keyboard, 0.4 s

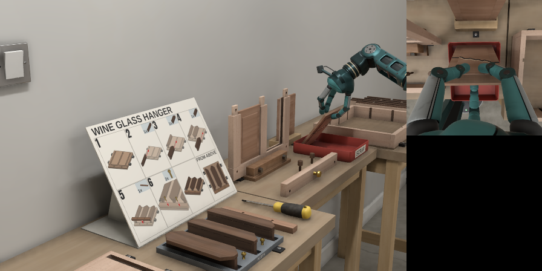R 434 427 1876, -33 91 24, 88 21 43, 27, tips 0 -19 153, 15 9 152, -25 14 152. Base. Camera 574, 0 26 96, 100 1 0

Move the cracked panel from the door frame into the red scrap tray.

> d11 f17 s8 l1 z24 thumb 0 -9 0 index 7 4 1 middle -10 6 0
